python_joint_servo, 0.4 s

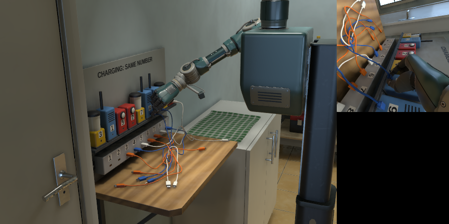R joints 103 67 -132 102 -24 16 48, 566 -229 182, 67 5 -74, -3 100 4, 0, tips 17 37 124, 16 60 126, 7 45 63, -10 43 56, -22 42 51. Torso joints 823. Base. Camera -146 1043 625, 43 -85 -29, -90 -44 -3
arm.servo_j([1.802, 1.175, -2.298, 1.777, -0.415, 0.282, 0.846])
arm.gripper.move(0.000)
arm.move_thumb(0.017, 0.037, 0.124)
arm.move_index(0.016, 0.060, 0.126)
arm.move_middle(0.007, 0.045, 0.063)
arm.move_ring(-0.010, 0.043, 0.056)
arm.move_little(-0.022, 0.042, 0.051)
torso.move(0.823)
base.move(0.000, 0.000, 0.000)

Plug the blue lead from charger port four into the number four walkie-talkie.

arm.servo_j([1.803, 1.176, -2.299, 1.778, -0.415, 0.280, 0.847])
arm.gripper.move(0.009)
arm.move_thumb(0.016, 0.030, 0.124)
arm.move_index(0.015, 0.065, 0.125)
arm.move_middle(0.007, 0.045, 0.065)
arm.move_ring(-0.010, 0.042, 0.057)
arm.move_little(-0.022, 0.041, 0.052)
